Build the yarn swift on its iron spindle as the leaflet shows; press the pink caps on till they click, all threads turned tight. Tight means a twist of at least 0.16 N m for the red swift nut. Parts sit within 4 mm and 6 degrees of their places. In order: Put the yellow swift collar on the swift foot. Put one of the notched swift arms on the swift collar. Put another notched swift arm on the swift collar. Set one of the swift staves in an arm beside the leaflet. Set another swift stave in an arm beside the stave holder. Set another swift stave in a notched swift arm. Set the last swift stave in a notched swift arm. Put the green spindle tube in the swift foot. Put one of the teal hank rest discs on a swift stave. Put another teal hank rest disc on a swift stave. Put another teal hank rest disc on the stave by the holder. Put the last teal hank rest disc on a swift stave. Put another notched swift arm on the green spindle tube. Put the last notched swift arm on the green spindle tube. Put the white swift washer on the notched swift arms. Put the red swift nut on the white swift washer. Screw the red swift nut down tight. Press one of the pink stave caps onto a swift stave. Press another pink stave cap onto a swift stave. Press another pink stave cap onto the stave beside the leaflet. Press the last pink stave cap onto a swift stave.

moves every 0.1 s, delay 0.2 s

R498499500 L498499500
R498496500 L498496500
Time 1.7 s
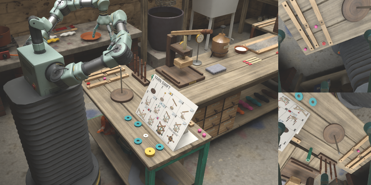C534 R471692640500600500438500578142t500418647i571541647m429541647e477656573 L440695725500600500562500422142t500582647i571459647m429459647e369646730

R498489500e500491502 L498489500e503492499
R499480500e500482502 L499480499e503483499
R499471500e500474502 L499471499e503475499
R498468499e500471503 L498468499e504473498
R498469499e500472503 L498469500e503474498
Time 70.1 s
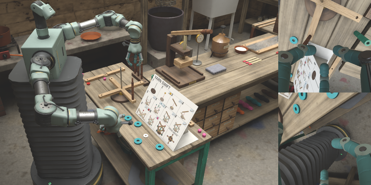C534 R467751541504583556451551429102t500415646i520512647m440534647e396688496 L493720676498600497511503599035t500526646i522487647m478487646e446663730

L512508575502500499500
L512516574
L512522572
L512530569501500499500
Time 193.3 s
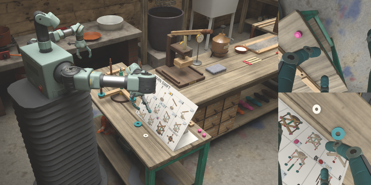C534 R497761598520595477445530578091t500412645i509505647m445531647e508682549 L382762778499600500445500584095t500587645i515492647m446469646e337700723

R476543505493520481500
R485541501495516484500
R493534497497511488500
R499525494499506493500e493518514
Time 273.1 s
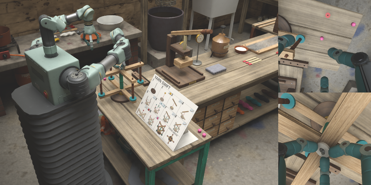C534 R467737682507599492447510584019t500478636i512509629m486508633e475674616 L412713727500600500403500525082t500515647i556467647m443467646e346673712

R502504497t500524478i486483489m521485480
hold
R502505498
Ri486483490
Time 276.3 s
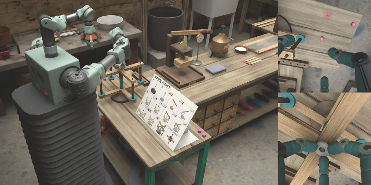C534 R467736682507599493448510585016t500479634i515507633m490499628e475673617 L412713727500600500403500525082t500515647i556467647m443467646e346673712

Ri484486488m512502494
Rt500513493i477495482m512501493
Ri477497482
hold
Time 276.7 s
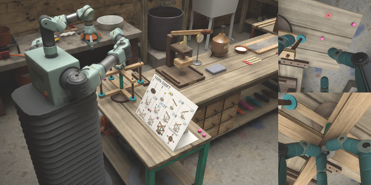C534 R468737681507600493448510585011t500485629i518500633m493497626e475673616 L412712726500600500403500525082t500515647i556467647m443467646e346673712

hold
R498498504502499499500t500514490i476496482m513500491
R499499503507499500500t500516489i475495480m515499489
R499499502512499501500t500516488
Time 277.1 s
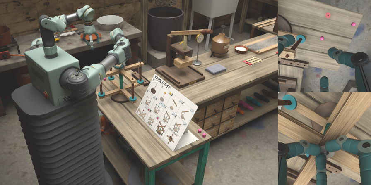C534 R468736681507600493448510585011t500484631i517500631m493497626e476673616 L412712726500600500403500525082t500515647i556467647m443467646e346674712

R498499501t500519487i472494479m517497488
R498500502506500501500
hold
R498501505t500518488i476497483m517495488
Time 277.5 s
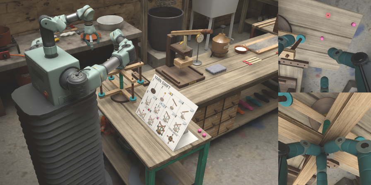C534 R468736680506600503447501585006t500486631i513497629m494498626e483674611 L412712726500600500403500525082t500515647i556467647m443467646e346674712

R495502505t500516491i481501487m515494490
R493502505
R498499501500500500500t500515491i481501487m513492489
Rt500514492i482502489m511493491
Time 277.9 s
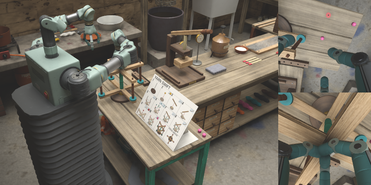C534 R469736680506600504448500585000t500490630i508492627m499501626e484674610 L413712726499600500403499525082t500515647i556467647m443467646e346674712

hold
R496500501t500514491i480501487m512491489
Rt500515490i479500486m513491488
Rt500516489i479500484m514490487
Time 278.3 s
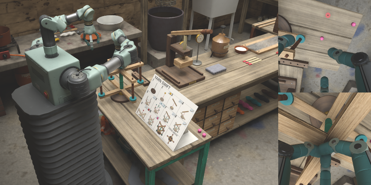C534 R470736680506600504448500586000t500491631i508492629m500502627e485674610 L412713726500600500403500525082t500515647i556467647m443467646e346674712

Rt500516488i478499483m515489485
R495497502t500517487i477499482m515489484
R495492501t500517486i476498481m516488483
R495486501t500518485i476498479
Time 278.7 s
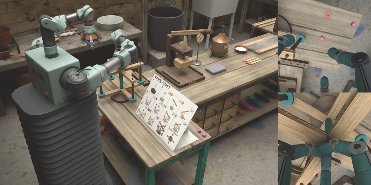C534 R470736680506600504448500586000t500492632i508492630m501503628e485674610 L412713726500600500403500525082t500515647i556467647m443467646e346674712

R495481501i475498479m517487481
R495481501t500519484
Ri474498479
Rt500516487i473497480
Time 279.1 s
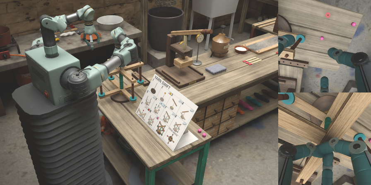C534 R469731681506600504448500585000t500496630i509492629m506504628e484671610 L412713727500600500403500525082t500515647i556467647m443467646e346673712

Rt500515488i473497481m512485483
Rt500514489i475498483m510486485
Rt500510492i479501489m504489491
Rt500508494i482503492m501491494
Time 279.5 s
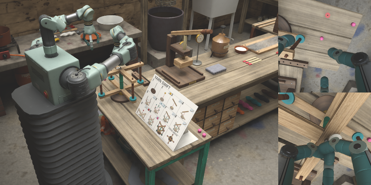C534 R469730681506600504448500585000t500496631i509492630m507505628e484670610 L412713727500600500403500525082t500515647i556467647m443467646e346673712

Ri482503492
Rt500507494i484504493m500491495
Rt500505496i487505495m499493497
Rt500503497i489506497m497494499
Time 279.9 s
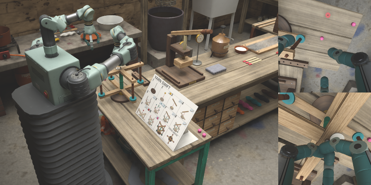C534 R469730681506600504448500585000t500496632i510493631m506505629e484670610 L412713727500600500403500525082t500515647i556467647m443467646e346673712

Rt500501498i492508498m495495500
Rt500499499i494509500m493496502
Rt500500499m495496502
R500499498502500499500i493508499m496496501
R500499497508500498500i493507499
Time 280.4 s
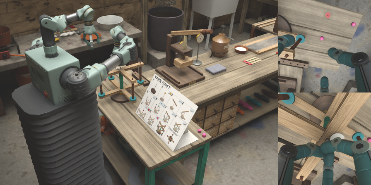C534 R469730681506600504448500585000t500494633i511496631m503506629e484670610 L412713727500600500403500525082t500515647i556467647m443467646e346673712

R500500496514500498500t500500499m496497501
R500500495519500498500i494507499
R500500494519500498500
R500501496514500498500i494508499
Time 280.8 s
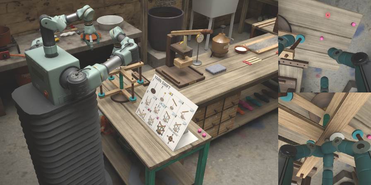C534 R469731681508599514448492585000t500494633i511496631m503506629e490673605 L412713727500600500403500525082t500515647i556467647m443467646e346673712

R499503497508500499500
R499504499t500500499
R499505499
R500505498i496503498
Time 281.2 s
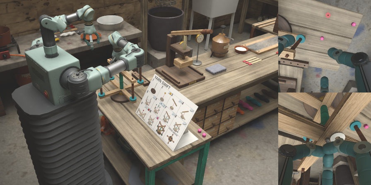C534 R469731680510595530448480583000t500493633i511501632m500506631e495676600 L412713726500600500403500525082t500515647i556467647m443467646e346673712

R501505498t500501498m500497499
R500505498
R500505498
R499505498
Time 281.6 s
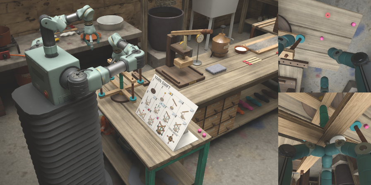C534 R469734680510595530447479583000t500492633i510503632m498506631e495678600 L412713727500600500403500525082t500515647i556467647m443467646e346673712

R500505498m500498499
R500505498
Ri498501500
hold
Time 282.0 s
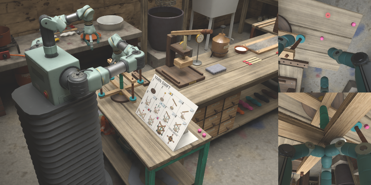C534 R469735680510595530447479582000t500492632i509503630m497506630e495679600 L412713726500600500403500525082t500515647i556467647m443467646e346673712

Rm500497501
Rt500502500
R500503498t500501500i499502501m499498501
R500499498t500494501i506505502m493502502
R500495498t500483502i516511503m482508503
R499491499498501501500t500478502i522514503m477511503
R497488499497503501500t500483501
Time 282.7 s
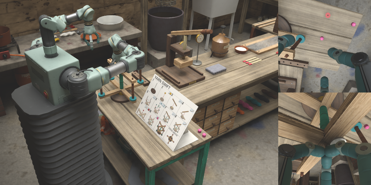C534 R469735680510595530448479583005t500489633i511505630m494506631e495678600 L412713727500600500403500525082t500515647i556467647m443467646e346673712

R494489500494507503500t500492500i508505500
R492493501491510504500t500498499i501501500m497501500
R492496502490511505500t500500499
R492497503489512506500t500501499i498499500
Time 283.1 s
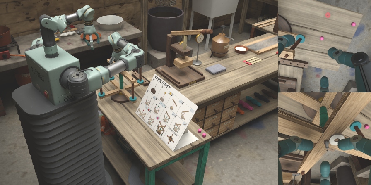C534 R468732680509596525452482586048t500469634i530517633m474516633e492675603 L412713727500600500403500525082t500515647i556467647m443467646e346673712

R492497503489512506500t500501499i498499500
R492497502489512506500i498499500m501499500
R492497502489512505500
R493497501490511505500
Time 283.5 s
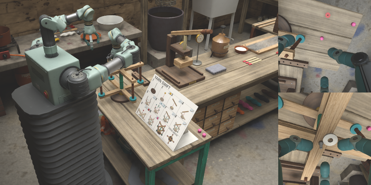C534 R465731682504599510466492594046t500470633i528516633m474516633e485673609 L412713727500600500403500525082t500515647i556467647m443467646e346673712

R495498500i499500500
R497498499
Rt500501500i498499500m500499500
Ri499499500
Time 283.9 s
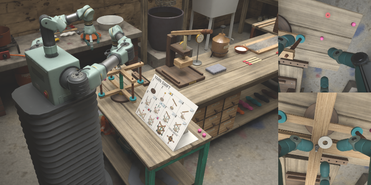C534 R463731682500600500477500597044t500470633i527515633m475515633e480672614 L412713727500600500403500525082t500515647i556467647m443467646e346673712

hold
R500500498
R500505498
R500510498
